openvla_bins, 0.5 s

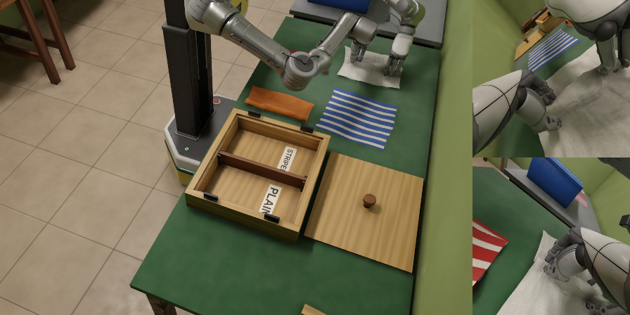R 492 -416 1683, -1 63 78, 36 -72 59, 0, tips 17 42 133, 24 62 134, 7 53 136, -11 52 131. L 634 -366 1662, -2 64 76, 36 -71 61, 41, tips 13 -19 134, 25 -77 136, 6 -75 136, -11 -72 132. Base. Camera 1064, 1 -63 -77

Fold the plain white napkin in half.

128 128 128 128 128 128 0 128 128 128 128 128 128 128 128 128 128 128 128 128 128 128 128 128 128 53 129 123 128 128 134 128 128 134 128 128 136 128 128 128 128
